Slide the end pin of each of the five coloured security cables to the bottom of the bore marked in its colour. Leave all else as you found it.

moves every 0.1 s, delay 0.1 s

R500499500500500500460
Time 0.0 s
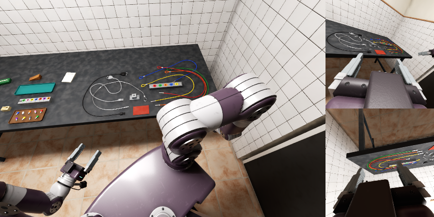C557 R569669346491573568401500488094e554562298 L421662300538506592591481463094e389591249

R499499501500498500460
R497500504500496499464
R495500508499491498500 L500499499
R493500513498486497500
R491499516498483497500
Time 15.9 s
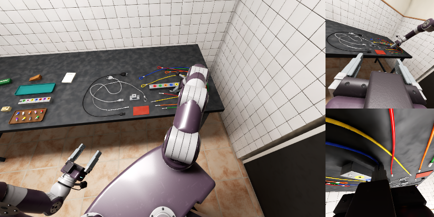C557 R528699418448584514477501403002e543607359 L421663299538506592591481463094e389591248

R500480500506495493500
R500475500508494490500
R500474501509493488500
R500478502510492488500
R500484502510491488500
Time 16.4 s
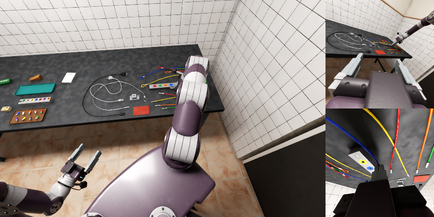C557 R529688420461590522489519402002e539591357 L421663299538506592591481463094e389591248

R500487503510491487500
R500488503510491487500
R499489503510491487500
R499491503509491487500
R499492503509491487500
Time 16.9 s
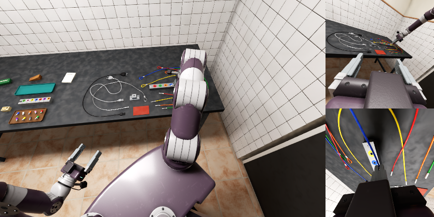C557 R528683422478592533512536408002e532582354 L421663299538506592591481463094e389591248

R500492503509490487500
R499493504509490487500
R499493504509491487500
R499493504509491487500
R499493503509490487500
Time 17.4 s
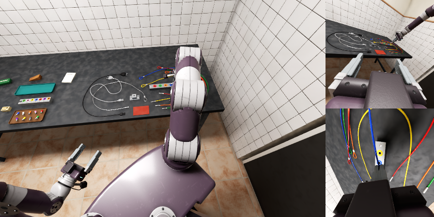C557 R528680424491589544535544418002e528579351 L421663299538506592591481463094e389591248

R498493503508490487500
R498493503508491486500
R498494503508491486500
R498496503508490486500
R498498502507490486500
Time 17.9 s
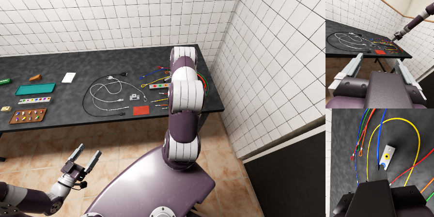C557 R527677427504582556560543433002e523577349 L421663299538506592591481463094e389591248

R497499502507490486500
R497501502507490486500
R497502501506490485500
R497501501506491485500
R497501501507491485500
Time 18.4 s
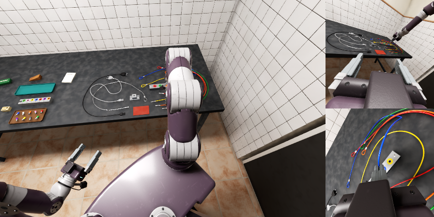C557 R525678428512573567581531451002e519579350 L421663299538506592591481463094e389591248

R497502501507491485500
R497503501506491485500
R497504501506491485500
R497505501505491486500
R496507499505492487500
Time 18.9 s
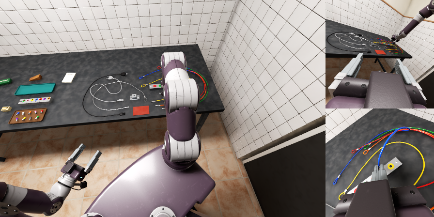C557 R523680430519560578595510470002e515586352 L421663299538506592591481463094e389591248

R497507498504494490500
R498505498502496493500
hold
hold
R501498499501500500500
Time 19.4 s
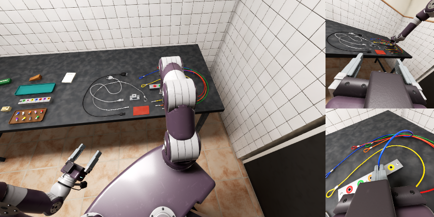C557 R522683430520555581597500476002e513590353 L421663299538506592591481463094e389591248

hold
R500499499
hold
hold
hold
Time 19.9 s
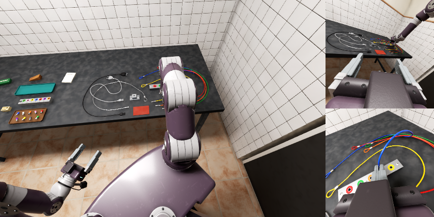C557 R522683430520555581597500476002e513590353 L421663299538506592591481463094e389591248

R501499500
hold
hold
hold
hold
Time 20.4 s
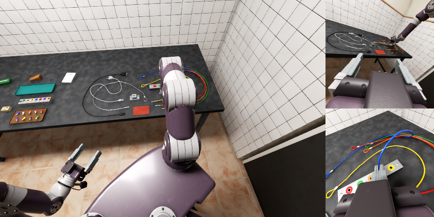C557 R522683430520555581597500476002e514590353 L421663299538506592591481463094e389591248

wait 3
R500500498
R500502498
R500504498
R500506498
R500506498500500499500
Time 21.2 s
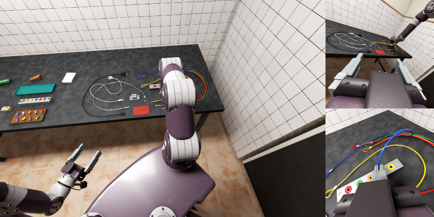C557 R522685430520555581597500476002e514591353 L421663299538506592591481463094e389591248

R499506499
R499508499500500498500
R500510498500500497500
R500509498
R500508499
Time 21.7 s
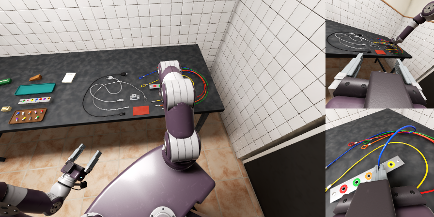C557 R522690430522554581597497476002e512597354 L421663299538506592591481463094e389591248

R500504499
hold
hold
hold
R500500498500500500520
hold
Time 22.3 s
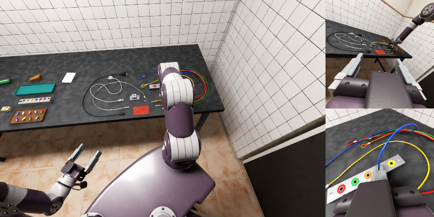C557 R522692430522554581597497476002e512598355 L421663299538506592591481463094e389591248

hold
hold
hold
hold
R499496495498501502500
R498493490497502504500
